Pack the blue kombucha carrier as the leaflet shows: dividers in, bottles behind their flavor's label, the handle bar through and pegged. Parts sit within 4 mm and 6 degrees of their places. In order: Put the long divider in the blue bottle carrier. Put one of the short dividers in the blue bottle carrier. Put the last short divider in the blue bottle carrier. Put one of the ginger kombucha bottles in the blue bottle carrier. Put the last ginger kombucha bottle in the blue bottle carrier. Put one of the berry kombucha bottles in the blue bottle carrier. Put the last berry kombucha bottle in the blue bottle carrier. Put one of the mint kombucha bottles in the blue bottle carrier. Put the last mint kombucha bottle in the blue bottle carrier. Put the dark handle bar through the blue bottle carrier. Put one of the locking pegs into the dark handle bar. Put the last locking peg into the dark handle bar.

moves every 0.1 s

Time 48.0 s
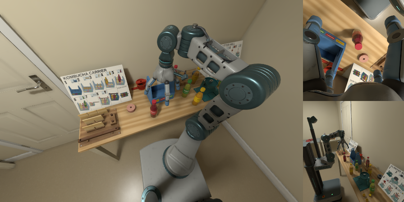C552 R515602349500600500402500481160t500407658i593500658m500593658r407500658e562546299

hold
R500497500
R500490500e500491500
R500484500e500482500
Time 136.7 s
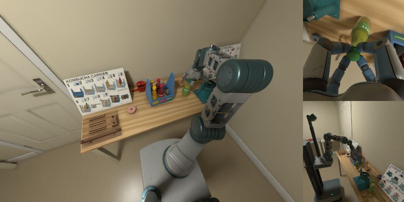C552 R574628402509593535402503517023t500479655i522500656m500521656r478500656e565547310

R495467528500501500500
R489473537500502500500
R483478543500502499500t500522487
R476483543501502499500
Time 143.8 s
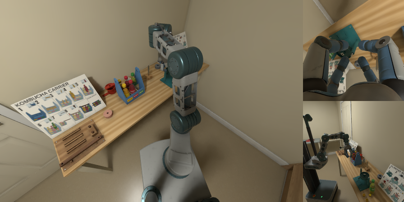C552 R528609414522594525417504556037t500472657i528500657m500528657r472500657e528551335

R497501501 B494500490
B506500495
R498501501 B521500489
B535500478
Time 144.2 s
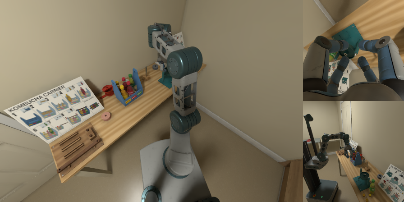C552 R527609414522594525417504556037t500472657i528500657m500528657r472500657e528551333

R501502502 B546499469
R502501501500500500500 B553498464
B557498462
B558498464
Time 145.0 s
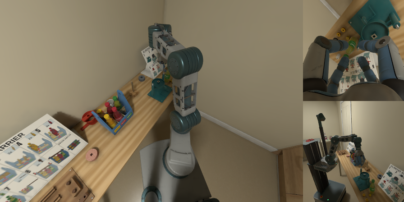C552 R528610414522594525417505556037t500472657i528500657m500528657r472500657e529551332

R499499498 B510500494
hold
hold
hold
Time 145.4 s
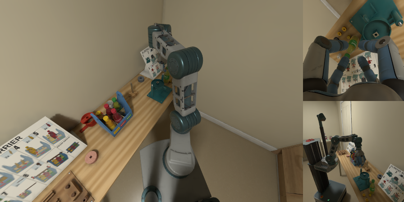C552 R527609414522594525417504556037t500472657i528500657m500528657r472500657e529551334

hold
R500499500
hold
hold
hold
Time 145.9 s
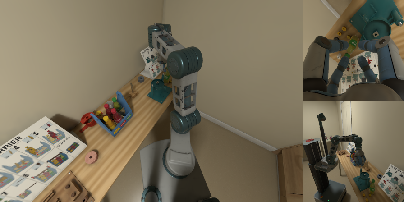C552 R528609414522594525417504556037t500472657i528500657m500528657r472500657e529551334

R503500513500495500500
R506502528500490499500t500496500i504500500m500504500r496500500
R510507540501486499500
R511513545502483499500
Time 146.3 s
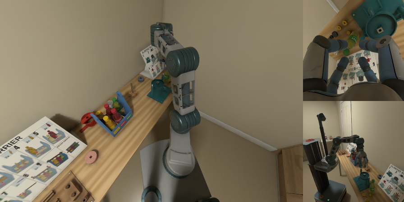C552 R530611424520594527411505545042t500469657i531500657m500530657r470500657e529554340

R512519546502481500500
R511525546502481500500
R510527544502481500500
R511526541502482500500
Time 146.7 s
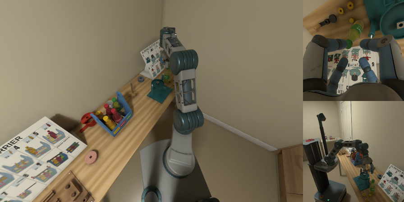C552 R534621443513594533402506520045t500468657i532500657m500532657r468500657e534562352

R511521533502486500500
R509515525502490500500
R505507513502494500500
R502502505
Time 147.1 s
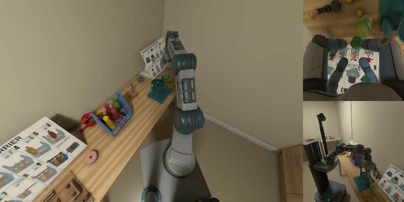C552 R537627454508593535400507505045t500468657i532500657m500532657r468500657e537569359

hold
R500500500
hold
R500504500
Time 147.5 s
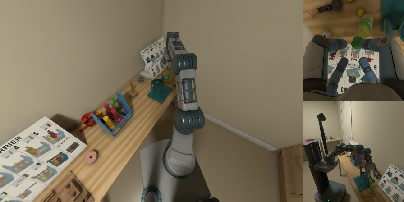C552 R537627454508593536400506504045t500468657i532500657m500532657r468500657e538569359

R500511501
R501516502
R501517501
R500516500
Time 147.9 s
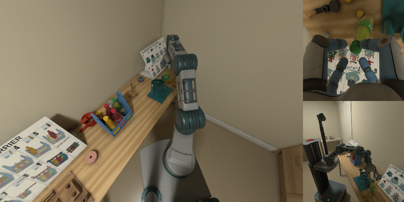C552 R538633454508593536400506504045t500468657i532500657m500532657r468500657e539569359

R500514500
R500511500
hold
hold
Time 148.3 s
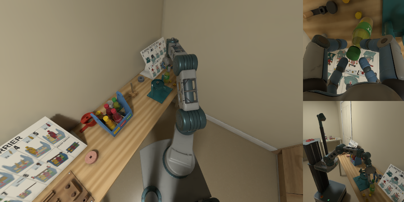C552 R538638454508593536400506504045t500468657i532500657m500532657r468500657e539570360

hold
Rt500511500i489500500m500489500r512500500
hold
Rt500512500i489500500m500488500r512500500
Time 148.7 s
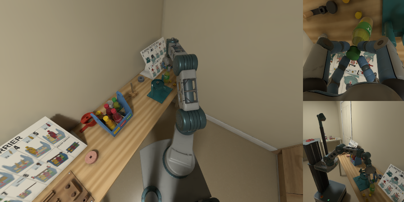C552 R538638454508593536400506504028t500477658i524500658m500523657r476500658e539570360

Rt500502499i496500498m500495498r505500498
Rt500512493i480500489m500482490r520500488
Rt500521486i467500478m500469479r534500477
R500493500500499500500t500523486i464500476m500467477r536500475
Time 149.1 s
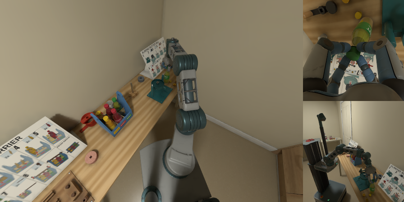C552 R538638454507593536400506504023t500479656i523500656m500521656r478500657e539570360

R501479500t500524485i463500474m500465475r537500473
R501463499500498500500i462500473r537500473
R501451496500497500500m500465474
R502446493500496500500
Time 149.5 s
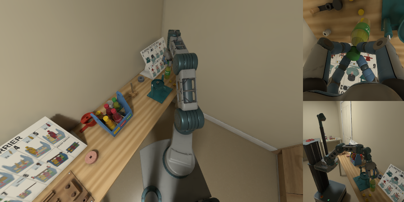C552 R538622453506593536400506500022t500479655i522500656m500520656r479500656e538568359

R504445490501495500500
R505449485500494500500
R507453480500493499500
R507461474500493499500
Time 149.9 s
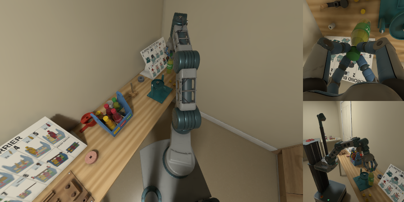C552 R540602447503593537401507491022t500479655i522500656m500520656r479500656e538563355

R506471467500493500500e520480469
R505482460500493500500e528479460
R504491455500493500500e528478452
R498500452500493500500e525478447
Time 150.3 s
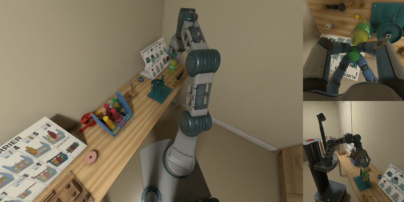C552 R542596430500593538402508482022t500479655i523500656m500520656r479500656e547554339

R493508449499493501500e521481447
R489513448499494501500e517484449
R486516450499495500500
R482518452499496500500
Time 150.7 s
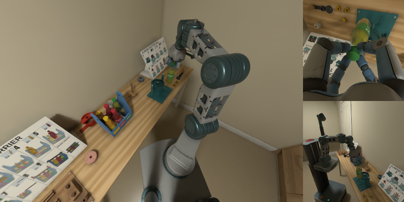C552 R537602409497593538404508474022t500479655i523500656m500520656r479500656e555547317

R480519453499496500500
R477517454499496501500
R475515455499497501500
R472514456499497500500
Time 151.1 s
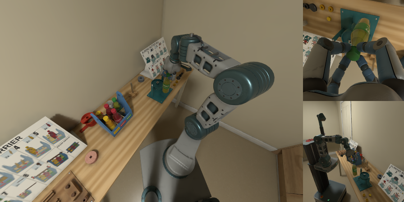C552 R527610390495593537405507469022t500479655i523500656m500520656r479500656e559546302

R470513457t500523486i461499472r537499474
R468511457499498500500
R467508458499498500500
R465506459499498500500
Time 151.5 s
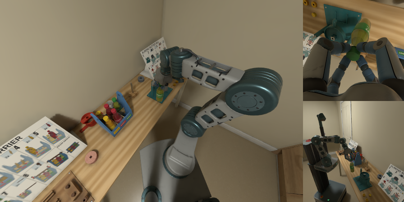C552 R513615372494593537406507466022t500479655i522500656m500520656r479500656e565547296

R464504459
R463501460500499500500
R462498461500499500500
R460496462499499500500
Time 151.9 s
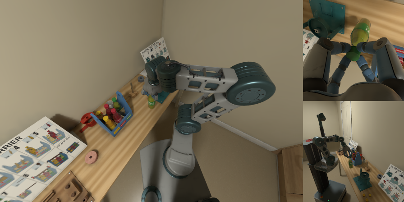C552 R498615355493592538407507465022t500479655i522500656m500520656r479500656e566549305

R459494462e471494524
R458492464499499499500
R457491467
R455491472
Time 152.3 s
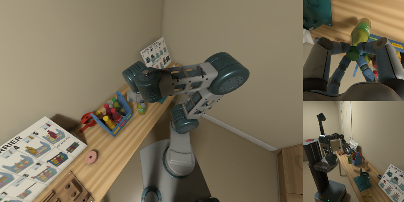C552 R480612341493593537407507464022t500479655i522500656m500520656r479500656e552547313

R454491479
R456493489
R458497500t500523487i461499471m501465475r537499474
R460501511
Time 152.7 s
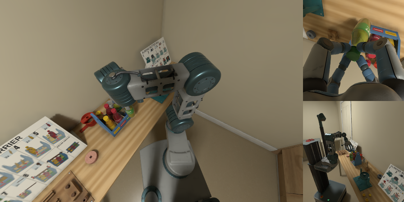C552 R462611337494593536407508464022t500479655i522500656m500520656r479500656e532546311

R461505520i461499471m501465475r536499474
R467506523i461499471m501465475r537499474
R476506521i461499471m501465475r537499474
R487503514i461499471m501465475r536499474
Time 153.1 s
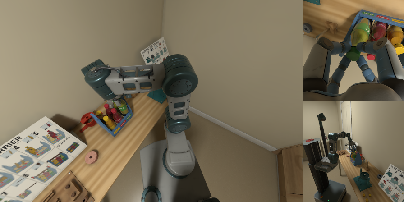C552 R449614346494593536407508464022t500479655i522500656m500520656r479500656e518547310

R495500507i461499471m501465475r536499474
Ri461499471m501465475r536499474
Ri461499471m501465475r537499474
Ri461499471m501465475r537499474
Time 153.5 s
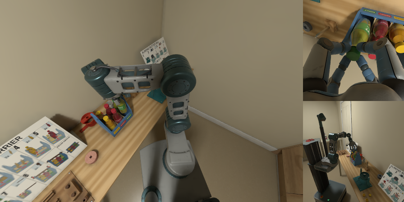C552 R448614347493593536407507464022t500479655i522500656m500520656r479500656e517547310

R501500500i461499471m501465475r537499474
R501504501499500501500i461499471m501465475r536499474
R501509502498500501500i461499471m501465475r536499475
R501512502498500501500i461499471m501465475r536498475
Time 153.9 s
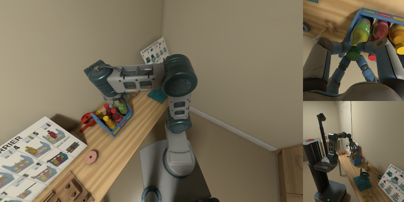C552 R448617348493593535407506464022t500479655i522500656m500520656r479500656e518547311

R500513500498500501500i461499471m501465475r536498475
R500516499t500522487i461498470m501465474r537498474
R501521499i461498471m501465475r536498475
R501525500i461498471m501465475r536498475
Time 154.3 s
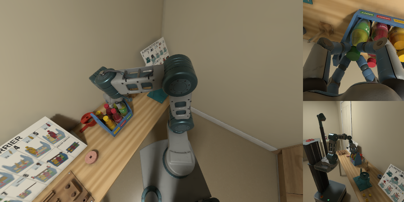C552 R448625348492594534407505464022t500479655i522500656m500520656r479500656e519548312

R501527500i461498471m501465475r536498475
R501525500i461498471m501465475r537498475
R500520499i461498471m502465475r536498475
R500511499i461498471m502465475r536498475
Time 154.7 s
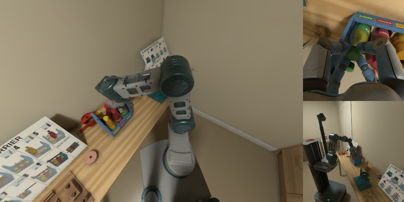C552 R448636348492594534407505464022t500479655i522500656m500520656r479500656e518549312

Ri461498471m502465475r536498475
Ri461498471m502465475r537498475
Rt500522488i461498471m502465475r537498475
Ri461498471m502465475r536498475
R500500500t500512494i478499487m501481489r520499489
Rt500500499i500500499m500499500r500500499
Rt500498500i502500500m500502500r498500500
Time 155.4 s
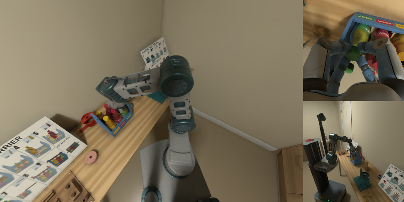C552 R448636348492594534407505464025t500477656i524500656m500522656r477500656e517549312

Rt500498500i502500500m500502500r498500500
Rt500499500i501500500
hold
R500494500
R500483500
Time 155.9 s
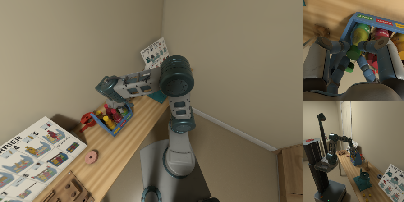C552 R448634348492594534407505464029t500475656i525500656m500523656r475500657e518549312

R499478495500497500500
R499483487499494499500m500502500r499500500
R497488474498492498500t500498501i502500501m500503501r498500501
R494489462498490497500t500497501m500504501r497500501
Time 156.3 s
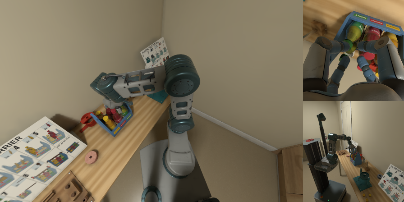C552 R447627340490595531411505455031t500475656i526500657m500525656r474500657e520547311

R492490453499489497500i503500501r497500501
R491493448498488497500t500498501m500503501
R490497447498488497500
R489500448498488497500t500499501
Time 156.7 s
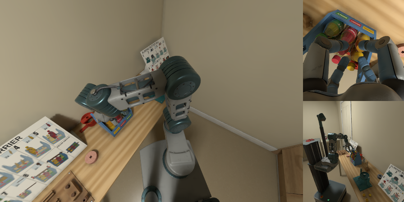C552 R443625318489596527420508440037t500472657i528500657m500528657r472500657e518547308

R489504448497487496500t500495500i505500500m500505500r495500500
R489509448497486496500t500495500m500505500
R488513450497485497500
R487517451497484497500r498500500
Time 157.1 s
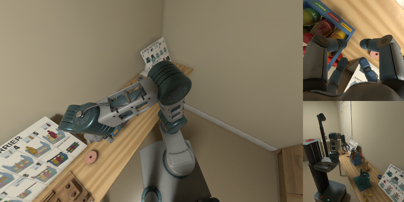C552 R438629296489597522435509425046t500467657i533500657m500532658r468500657e511547303

R487521453497483496500e480508485
R486524454496483496500
R486526455496483496500
R485526456496482496500
